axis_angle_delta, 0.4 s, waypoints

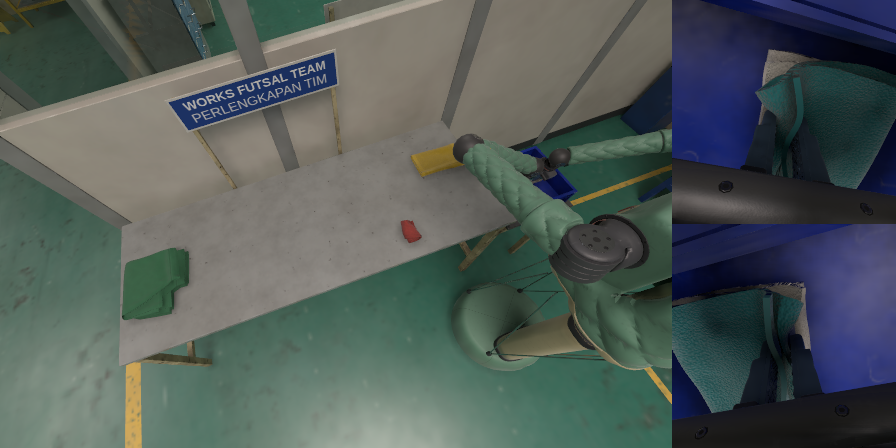R 606 -334 749, 18 0 -98, -98 0 -18, 14. L 607 -190 749, 17 0 -99, 99 0 17, 16. Base. Camera 0 905 2160, 46 -8 -88, -33 -94 -9

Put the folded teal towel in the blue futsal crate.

right position: 0.2 0.0 -0.1; rotation: 0.73 -0.07 -0.68 0.2; gripper: 0.9
left position: 0.2 0.0 -0.1; rotation: -0.83 -0.20 0.53 0.2; gripper: 0.7
base: 0.0 0.0 0.0
